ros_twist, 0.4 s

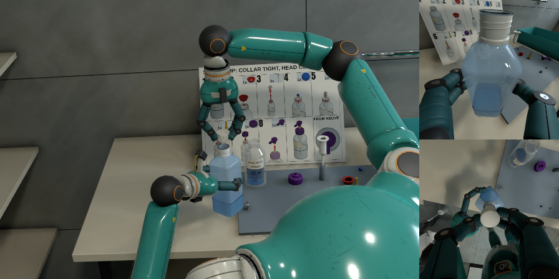R 510 -83 1061, 0 -1 -100, -37 -93 1, 22, tips 0 -20 145, 12 20 146, -12 18 146. L 512 -85 934, 29 -89 -36, -95 -31 1, 55, tips 0 38 145, 12 -35 146, -12 -35 146. Base. Camera -578 674 1768, 73 -48 -48, -58 -81 -7

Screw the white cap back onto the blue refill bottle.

right_twist: {linear: {x: 0.000, y: 0.000, z: -0.024}, angular: {x: 0.00, y: 0.00, z: 0.00}}
right_gripper: {position: 0.007}
right_thumb: {thumb_x: 0.000, thumb_y: 0.000, thumb_z: 0.000}
right_index: {index_x: 0.000, index_y: 0.000, index_z: 0.000}
right_middle: {middle_x: 0.000, middle_y: 0.000, middle_z: 0.000}
left_twist: {linear: {x: 0.000, y: 0.000, z: 0.000}, angular: {x: 0.00, y: 0.00, z: 0.00}}
left_gripper: {position: 0.040}
left_thumb: {thumb_x: 0.000, thumb_y: 0.000, thumb_z: 0.000}
left_index: {index_x: 0.000, index_y: 0.000, index_z: 0.000}
left_middle: {middle_x: 0.000, middle_y: 0.000, middle_z: 0.000}
cmd_vel: {linear: {x: 0.000, y: 0.000}, angular: {z: 0.000}}
